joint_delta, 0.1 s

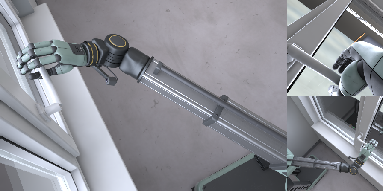R joints 56 100 206 195 121 -56 -99, 699 -643 1428, 100 0 -10, 10 0 100, 36, tips 12 30 123, 21 81 126, 4 81 125, -12 81 122. Torso joints 692. Camera 601 -257 2090, -16 -31 -94, -89 46 0

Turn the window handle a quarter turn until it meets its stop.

R512497495495493488508526t501479502i500511500m500511500r500512500
